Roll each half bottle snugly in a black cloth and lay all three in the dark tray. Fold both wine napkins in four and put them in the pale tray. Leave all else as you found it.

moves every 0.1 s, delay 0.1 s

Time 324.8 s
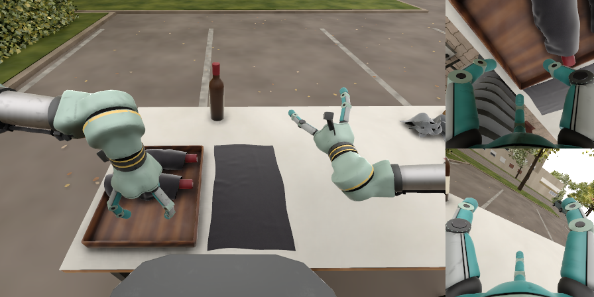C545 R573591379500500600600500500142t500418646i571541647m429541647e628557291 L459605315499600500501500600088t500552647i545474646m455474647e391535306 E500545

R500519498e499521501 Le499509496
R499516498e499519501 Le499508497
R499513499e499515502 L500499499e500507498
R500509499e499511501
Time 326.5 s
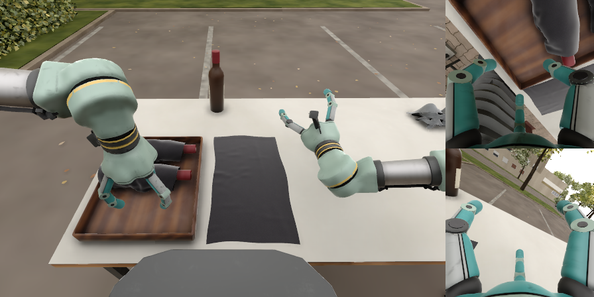C545 R562592383497501600600501503128t500427648i561535648m438536648e621559299 L459596315499600500501500600088t500552647i545474646m455474647e391529304 E500545

R462503513499497499500t500508501i488493502m511493502e470502527
R462503514499496499500t500497499i503502499m497502499
R463503515499496500500t500496498i507504497m493504497
R464503516499497500500i510506497m491505497
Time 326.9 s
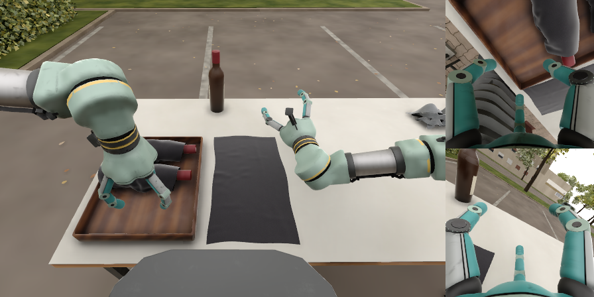C545 R548594388492502600600500508121t500429648i558534649m441534649e611559307 L459596315499600500501500600088t500552647i545474646m455474647e391529304 E500545

R464503517499497500500
R465504518499497500500
R465504518499496500500
R466504518499496500500
